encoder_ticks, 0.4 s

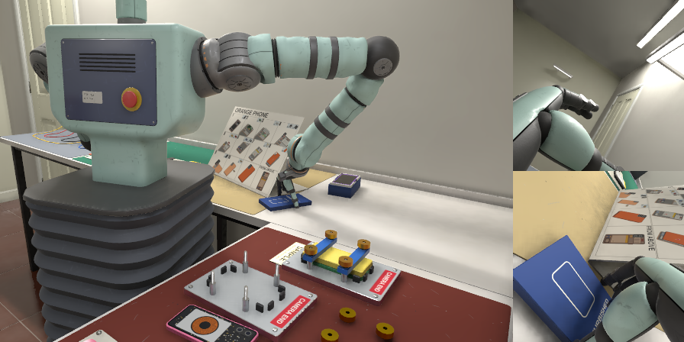R joints 63 91 -119 131 -21 -31 97, 294 -312 13, 14 -11 -98, 72 70 3, 60, tips 13 -11 103, 13 88 104, 5 37 62. L joints 35 18 -4 130 97 88 -106, 487 327 483, 97 21 11, 24 -87 -44, 81, tips 13 10 103, 18 -89 104, 3 -89 105. Torso joints 313. Base. Camera -729 -521 386, 92 28 -27, 29 -96 2
2764,3079,690,3536,1813,1693,3150,60,13,-11,103,13,88,104,5,37,62,2451,2251,2007,3530,3152,3054,846,81,13,10,103,18,-89,104,3,-89,105,313,0,0,2048

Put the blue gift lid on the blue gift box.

2762,3079,691,3535,1810,1694,3152,47,13,-1,104,13,83,105,5,37,62,2451,2251,2007,3530,3152,3054,846,81,13,10,103,18,-89,104,3,-89,105,313,0,0,2048
